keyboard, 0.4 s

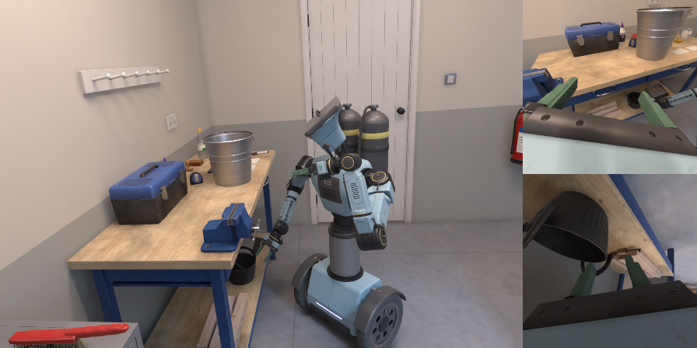R -100 1100 1833, -63 69 -34, 72 36 -60, 53. L 126 445 1364, -85 27 45, 51 26 82, 110. Camera 1506, -3 30 95, 100 9 0

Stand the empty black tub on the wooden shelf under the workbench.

R> d56 r3
